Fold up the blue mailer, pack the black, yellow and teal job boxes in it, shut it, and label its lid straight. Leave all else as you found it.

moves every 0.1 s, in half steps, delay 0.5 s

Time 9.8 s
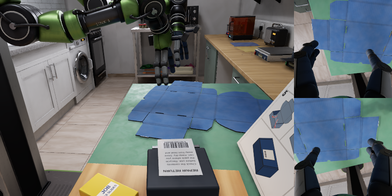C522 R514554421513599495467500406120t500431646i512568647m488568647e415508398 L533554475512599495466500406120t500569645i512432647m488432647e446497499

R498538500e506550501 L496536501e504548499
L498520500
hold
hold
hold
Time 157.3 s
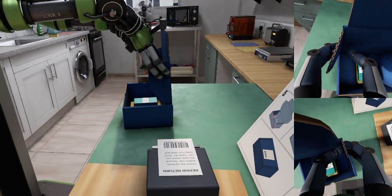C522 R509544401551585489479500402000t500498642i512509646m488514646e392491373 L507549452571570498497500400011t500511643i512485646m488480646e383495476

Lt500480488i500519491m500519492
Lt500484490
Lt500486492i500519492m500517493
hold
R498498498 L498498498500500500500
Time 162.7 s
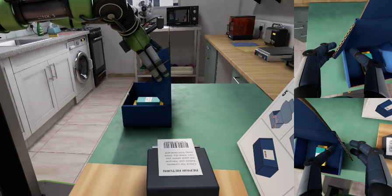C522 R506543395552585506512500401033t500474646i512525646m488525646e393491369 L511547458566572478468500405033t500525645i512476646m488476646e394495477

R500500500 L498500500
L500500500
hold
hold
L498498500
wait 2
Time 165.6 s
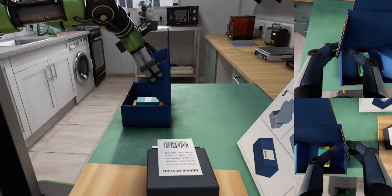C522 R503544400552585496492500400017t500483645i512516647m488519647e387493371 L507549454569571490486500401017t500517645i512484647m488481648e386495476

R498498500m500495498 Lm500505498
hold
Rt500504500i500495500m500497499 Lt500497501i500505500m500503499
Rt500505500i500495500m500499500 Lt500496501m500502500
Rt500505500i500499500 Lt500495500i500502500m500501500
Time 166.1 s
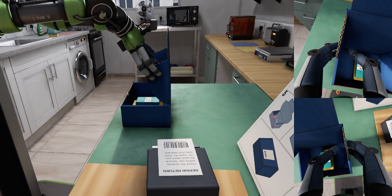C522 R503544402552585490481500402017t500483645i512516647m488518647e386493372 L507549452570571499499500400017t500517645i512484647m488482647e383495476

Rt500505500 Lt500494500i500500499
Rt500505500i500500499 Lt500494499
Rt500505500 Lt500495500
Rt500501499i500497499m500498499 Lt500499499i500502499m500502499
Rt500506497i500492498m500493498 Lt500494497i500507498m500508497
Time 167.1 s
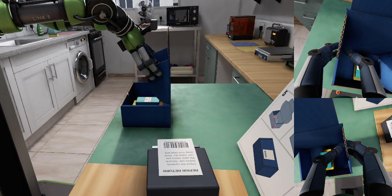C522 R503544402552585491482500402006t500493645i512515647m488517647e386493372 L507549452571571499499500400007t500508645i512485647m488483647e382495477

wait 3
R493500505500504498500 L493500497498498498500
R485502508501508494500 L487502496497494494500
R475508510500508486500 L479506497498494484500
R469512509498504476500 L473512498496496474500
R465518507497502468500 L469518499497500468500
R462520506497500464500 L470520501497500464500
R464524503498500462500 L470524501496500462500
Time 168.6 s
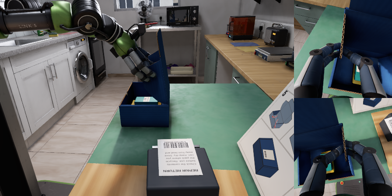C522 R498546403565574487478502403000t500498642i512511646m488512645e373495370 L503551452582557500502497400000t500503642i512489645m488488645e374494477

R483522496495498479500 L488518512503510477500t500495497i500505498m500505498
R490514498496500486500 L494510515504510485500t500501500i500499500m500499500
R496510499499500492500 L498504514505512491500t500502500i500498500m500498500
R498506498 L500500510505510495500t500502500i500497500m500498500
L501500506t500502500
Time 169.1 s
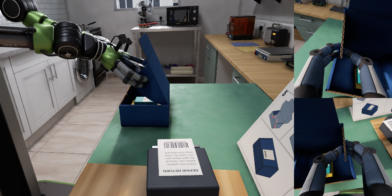C522 R492551404582556486480506402000t500498642i512511646m488512645e365495368 L499556452593536498500495400000t500503642i512489645m488488645e372494477

L500500502502504500500i500499500
Li500501500m500501500
Lm500502500
hold
Lt500502503i500502501m500502501
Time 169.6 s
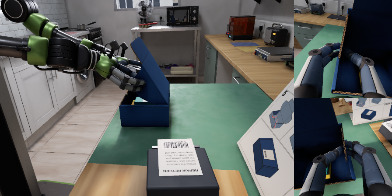C522 R491552403586548486481506402000t500497642i512511646m488512645e364495367 L498557455596527492493498400003t500506642i512486646m488485646e374494476

Li500503501m500503501
Lt500500503i500503501m500504501
Lt500497501i500505500m500500499
Li500505500m500500499
Lt500499499i500501499m500503499
Lt500490495i500508496m500511497
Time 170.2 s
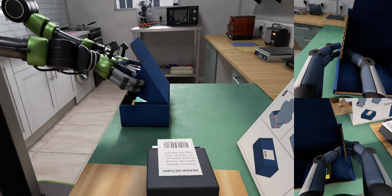C522 R491553403586548486481505402000t500497642i512511646m488512645e364495367 L498557455596527491491499400004t500508644i512487646m488487646e374494476

Lt500481488i500516492m500518493
Lt500475484i500521489m500522489
L498498500
Lt500477486
Rt500517490i500481490 Lm500521490
hold
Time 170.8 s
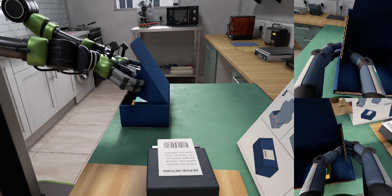C522 R491553403586548486481505402000t500497642i512511646m488512645e364495367 L498557455596527491491499400000t500505645i512491646m488489647e374494476

Rt500513493i500485494m500487495
R498502498t500505498i500495499m500495499
R499500496t500499500i500501500m500501500
Rt500498500i500502500m500502500
R499500494t500497500i500503500m500503500
R499500494t500496500i500504500m500503500
R495496495t500485502i500511500m500511500
R480486499t500484502i500509500m500512500
R462476502t500487502m500507500
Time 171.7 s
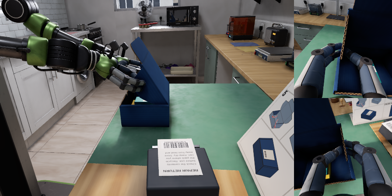C522 R491552403586548486481506402000t500496643i512512646m488514646e364495367 L498557455596527491491499400000t500504644i512491646m488490646e374494476

R446468506t500493501m500499500
R441464501t500493501i500504500m500501500
R450462465t500486500i500512500m500510500
R463460427t500481500i500518500m500516500
R478458408494496501500
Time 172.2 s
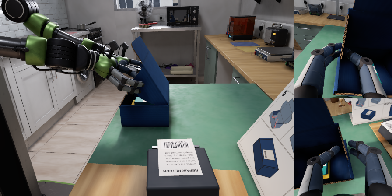C522 R489551402586549486481506402027t500480645i512522646m488526646e361495366 L498557455596527491491499400000t500504644i512491646m488490646e374494476

R489454417488492502500t500492500i500509500m500508500 L496502499500500498500
R498460444479484505500 L494510499498500488500
R501470467471478506500 L490520498497498478500
R504482483465474509500 L488528500496498470500
R505486491461472510500 L486532500495498466500
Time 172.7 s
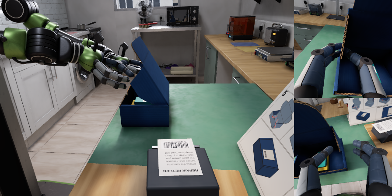C522 R480544395586549486481505402060t500461645i512538646m488537646e349493363 L498557455596527491491499400000t500504644i512491646m488490646e374494476

R505486493461472510500 L488532502495498464500
R507484493461470510500 L490532501497498464500
R507484495461470510500 L492522503498498474500
R506484497461470512500 Lt500478487m500522489
R506482499461472512500
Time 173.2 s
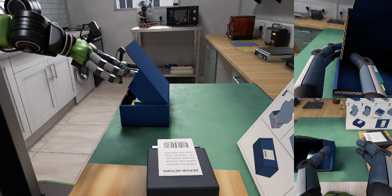C522 R480539388586550489494489401065t500458645i512541646m488540646e347493365 L496560455598517491492498400000t500504644i512491646m488490646e377494476

R506480499461472510500 L498502502
R506480499461472510500
R508480501461472510500
R508480501461472512500
R509480503461470512500
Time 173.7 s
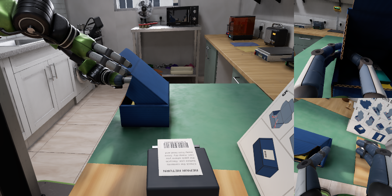C522 R482536387584554493517461409065t500458645i512541646m488540646e352494367 L495564455600498492492498400000t500505644i512491646m488490646e390495476

R509480503461470512500
R509480503461470510500
R508480501461472510500
R509478503461472510500
R507478503461472510500
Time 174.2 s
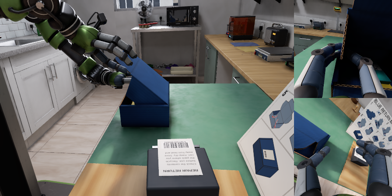C522 R483533387582557494535443425065t500458645i512541646m488540646e357495367 L495564455600498492492498400000t500505644i512491646m488490646e391495476

R509478503463470510500
R507480503463470512500
R509480503461470512500
R506480501461472512500
R507480503463474510500
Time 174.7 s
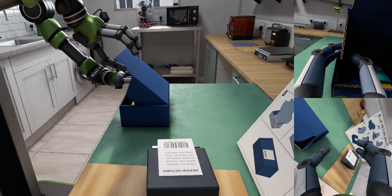C522 R485528387578562494553429454065t500458645i512541646m488540646e367495368 L495564455600498492492498400000t500505644i512491646m488490646e391495476

R504486501473480506500
hold
R500496500
hold
hold
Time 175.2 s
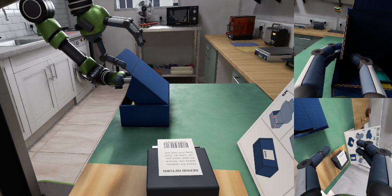C522 R487525387575566494564425482065t500458645i512541646m488540646e373495370 L495564455600498492492498400000t500505644i512491646m488490646e391495476

hold
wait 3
R500500502
hold
hold
hold
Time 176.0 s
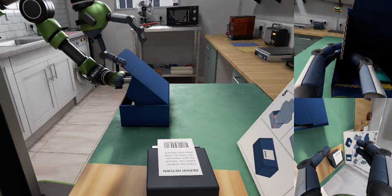C522 R488524388574567493566426493065t500458645i512541646m488540646e376494371 L495564455600498492492498400000t500505644i512491646m488490646e391495476

R500498540501500504500
R502496579501500508500
R507496614502500512500
R509496628500500516500
R512498630500500516500
R509500628503498518500
R505504616503498518500
R501506601503498518500t500501500i500499500m500499500
R484514569503500518500t500504500i500497500m500497500
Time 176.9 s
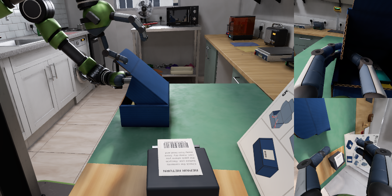C522 R488524399571570493569428493065t500458645i512541646m488540646e383493375 L495564455600498492492498400000t500505644i512491646m488490646e391495476

R468526541503500518500
R458540518503500518500t500505500i500496500m500496500
R456550507502500516500t500512498i500491499m500491499
R464558501502500514500t500501500i500499500m500499500
R474562500502500512500t500508499i500493499m500493499
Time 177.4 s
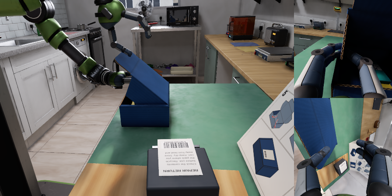C522 R490525422563578494577437493065t500459645i512541646m488540646e395489384 L495564455600498492492498400000t500505644i512491646m488490646e391495476

R484564500501500510500t500512498i500489499m500489499
R494564499501500508500t500510498
R502562498501500508500t500491503i500499501m500500501
R510558497501500506500t500482505
R517552493501500506500t500478506
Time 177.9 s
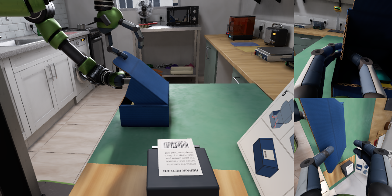C522 R483533426554584495584446492048t500469644i512534646m488534646e394489384 L495565455600499492492498400000t500505644i512491646m488490646e391495476

R523548494499500506500t500477506
R531540493500500516500t500482504
R534530495502500524500t500489502
R526518496504500524500t500497500i500499500m500499500
R514510496t500510498i500496499m500495499
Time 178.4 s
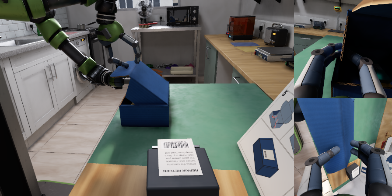C522 R483543426549587495586451491027t500483641i512527646m488528646e395489385 L495565455600499492492498400000t500505644i512491646m488490646e391495476

Rt500512497m500496499
Rt500511498
Ri500496500m500496500
Rm500495500
Rt500506499
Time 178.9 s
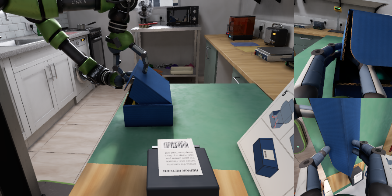C522 R488550426539592496592461491054t500458647i512529646m488530647e405484388 L495564455600498492492498400000t500505644i512491646m488490646e391495476

R502504498499498496500 Lt500479487m500522488
R502504500499494494500
R504502499499492492500
R504502499499492492500 Lt500483491i500515493m500517492
Lt500494497i500505498m500506498
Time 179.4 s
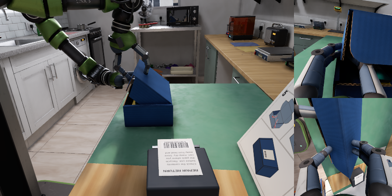C522 R488550426536593497593464491048t500464645i512529646m488529646e407483388 L495564455600498492492498400000t500505644i512491646m488490646e391495476

R502502500499496496500 Lt500501500i500499500m500499500
Lt500502500i500498500m500498500
Ri500496499 Lt500503500i500497500m500497500
Lt500504500i500496500m500496500
Lt500511500i500492500m500492500
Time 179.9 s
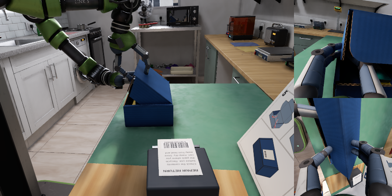C522 R489551426539592497592461494046t500465645i512528646m488528646e406484388 L495564455600498492492498400000t500505644i512491646m488490646e391495476

Li500494500m500494500
Li500497500m500498500
hold
L494498499t500501501m500501500
L466498501
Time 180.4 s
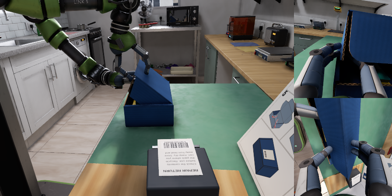C522 R489551426541591498591459495045t500465645i512527646m488528646e406484388 L495564455600498492492498400006t500510645i512487646m488486647e391495476

L432496504
L402496507
L393494512i500500501
L408492532500500498500
R500502500502500498500 L431490555
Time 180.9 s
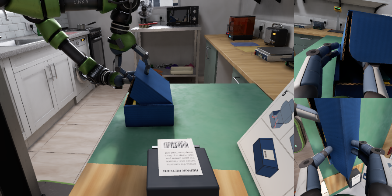C522 R489551426541591498591459495045t500465645i512527646m488527646e406484388 L495564455600498492492498400019t500519645i512482646m488482647e391495476

R494510499500500490500 L461486579
R488520500499500480500 L479486588t500495500i500505500m500504500
R482528501498500472500 L490490570t500494500i500506500m500505500
R482530501499498470500t500504500i500496499m500496499 Lt500494500i500506500m500505500
R486522500500498476500 Lt500494500i500506500m500505500
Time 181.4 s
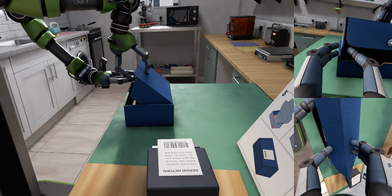C522 R489551426541591498591459495045t500465645i512527646m488527646e406484388 L478563458600498492492498400020t500519646i512482647m488482647e374494474

L499498504t500494500i500506500m500505500
R496504499 Lt500494500i500506500m500505500
Lt500495500i500506500m500505500
R498500498500500498500 Li500504499m500505500
Lt500496498i500504498m500503499
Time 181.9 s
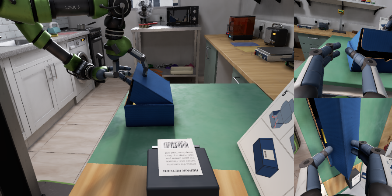C522 R488554426551586497586449495045t500465645i512527646m488527646e399487386 L474562471600498492492498400010t500513646i512487647m488486647e375494469

Lt500492496i500507497m500506498
Lt500486493i500511495m500510495
Lt500488494m500509496
Lt500496498i500504498m500502499
Lt500501500i500501500m500499500
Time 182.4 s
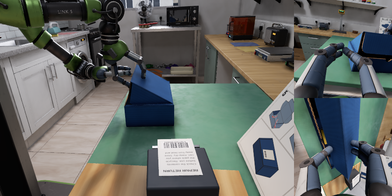C522 R487556426556583498583444496044t500465645i512527646m488527646e395489384 L474562472600498492492498400000t500506646i512495647m488494647e375494468

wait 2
Lt500498499i500502499m500501500
hold
R498502498500500498500
R494510499499500490500 Li500502499
R490520500500500484500
R486528500499500478500
R488528500498500476500
R490522500499500482500m500497499
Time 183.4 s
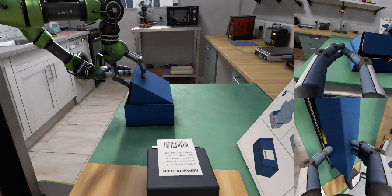C522 R487556426556582497582443496044t500465645i512527646m488527646e395489384 L474562472600498492492498400000t500504645i512496647m488495646e375494468

R494512499501500492500t500503500i500498500m500498500
R494504499501498510500t500501500i500499500m500499500
R492500499500498526500t500499500i500501500m500501500
R490500500502496538500t500498500i500502500m500502500
R486500500500498542500t500500499i500500499m500499500
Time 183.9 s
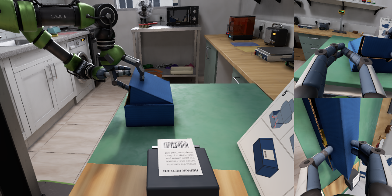C522 R485559426565576497576435496044t500465645i512527646m488527646e389491382 L474562472600498492492498400000t500504645i512496647m488495646e375494468

R482506501503498544500t500498500i500500499m500500499
R480512501500500542500t500494500i500505500m500505500
R480518501501500536500i500510501m500510500
R480522501502500526500t500497500i500510501
R482528499t500498500i500510500m500509500
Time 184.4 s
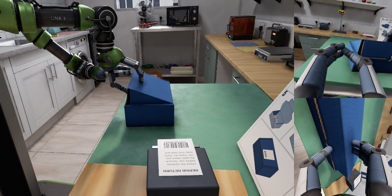C522 R484560426559580497580441496048t500464645i512530646m488530646e392490383 L474562472600498492492498400000t500504645i512496647m488495646e375494468

R486530498t500499500i500507500m500507500
R490532498
R494530499
R496528499i500500501m500500501
R498524500i500498501m500499501
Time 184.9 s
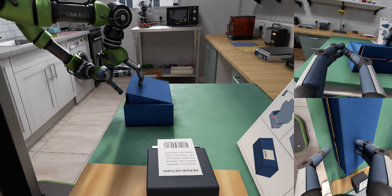C522 R480563426536593499593464496064t500459645i512540646m488540646e402486387 L474562472600498492492498400000t500504645i512496647m488495646e375494468

R498516500m500497501
Ri500497500
Ri500496500m500496500
R498502498i500495500m500496500
Rm500495500
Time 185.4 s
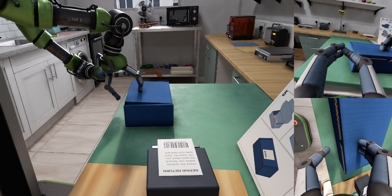C522 R478569426535594499594465496071t500458645i512546647m488546646e403485388 L474562472600498492492498400000t500504645i512496647m488495646e375494468

Ri500494500m500494500
Rm500494500
Ri500494500m500494500
Ri500494500m500493500
Ri500493499
Rm500493499
Ri500493499m500493499
Rm500493500
